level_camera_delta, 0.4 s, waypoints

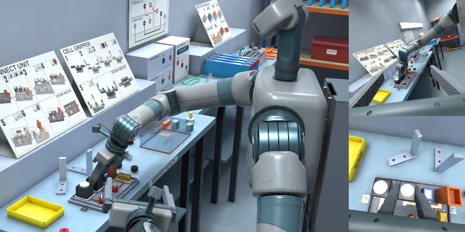R -241 828 1505, -44 88 19, 41 0 91, 40. L -65 595 1059, -11 7 99, 98 18 10, 128. Base. Camera 868, 2 36 93, 100 -4 0

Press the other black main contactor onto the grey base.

R500494500500500499512 L501500500500500500500 B500500500
